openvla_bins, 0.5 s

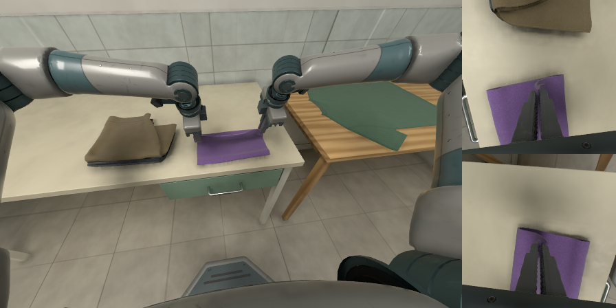R 127 -103 634, -6 38 92, 16 92 -37, 6. L -129 -69 603, -6 38 92, -16 -92 37, 6. Base. Head -8 48. Camera 1303, 0 -67 -74

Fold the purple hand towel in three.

128 128 129 128 128 128 15 128 128 128 127 128 128 15 129 128 128 128 128
